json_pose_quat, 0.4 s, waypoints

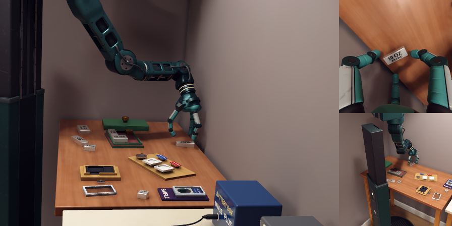R 437 301 910, 0 0 -100, -78 63 0, 78, tips 0 -48 153, 41 24 152, -41 24 153. Base. Camera 814 -1527 1393, -23 95 -21, 96 25 7
{"arm": {"position": [0.437, 0.301, 0.910], "rotation": [0.002, 0.431, -0.902, 0.000], "gripper": 0.078, "thumb": [0.000, -0.048, 0.153], "index": [0.041, 0.024, 0.152], "middle": [-0.041, 0.024, 0.153]}, "base": [0.000, 0.000, 0.000]}

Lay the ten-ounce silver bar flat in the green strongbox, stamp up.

{"arm": {"position": [0.437, 0.300, 0.879], "rotation": [-0.002, 0.431, -0.902, 0.002], "gripper": 0.079, "thumb": [0.000, -0.047, 0.152], "index": [0.042, 0.024, 0.152], "middle": [-0.041, 0.023, 0.153]}}
